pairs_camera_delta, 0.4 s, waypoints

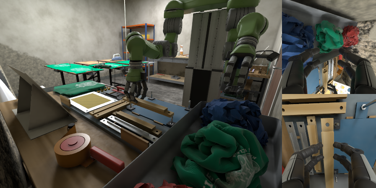R -22 23 668, 1 94 34, 66 -26 71, 24, tips 18 -22 145, 18 18 144, -18 18 144, -18 -22 145. L 307 -27 455, -41 89 -21, -50 -41 -76, 49, tips 18 33 146, 18 -32 146, -18 -32 146, -18 33 146. Base. Camera 356, -1 -94 -33

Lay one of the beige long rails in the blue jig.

R: position x=+3 y=+1 z=+4 rotation rx=+0.0 ry=+0.1 rz=-0.1 grip=-15 thumb thumb_x=+0 thumb_y=+20 thumb_z=-8 index index_x=+0 index_y=-28 index_z=-14 middle middle_x=+0 middle_y=-27 middle_z=-13 ring ring_x=+0 ring_y=+30 ring_z=-13 | L: position x=+0 y=+0 z=+0 rotation rx=-0.1 ry=+0.0 rz=+0.0 grip=+1 thumb thumb_x=+0 thumb_y=+0 thumb_z=+0 index index_x=+0 index_y=+0 index_z=+0 middle middle_x=+0 middle_y=+0 middle_z=+0 ring ring_x=+0 ring_y=+0 ring_z=+0 | base forward=+0 left=+0 turn_left=+0.0
